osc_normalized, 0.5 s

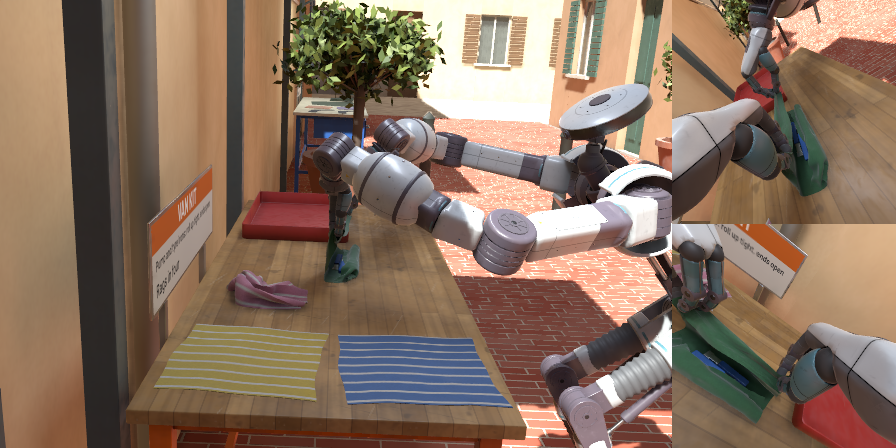R 861 -55 987, 3 0 -100, 100 7 3, 0, tips 22 53 150, 30 70 154, 6 66 152. L 883 173 988, 0 -4 -100, -4 100 -4, 1, tips 22 -52 151, 30 -70 153, 7 -77 156. Base. Camera 881 1900 1459, 0 -97 -26, -100 -2 4

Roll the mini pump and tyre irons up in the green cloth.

[0.003, -0.004, 0.000, 0.000, 0.000, 0.000, 1.00, 0.000, 0.000, 0.000, 0.000, 0.000, 0.000, 0.000, 0.000, 0.000, 0.000, -0.002, 0.000, 0.000, 0.000, 0.000, 1.00, 0.000, 0.000, 0.000, 0.000, 0.000, 0.000, 0.000, 0.000, 0.000, 0.000, 0.000, 0.000]
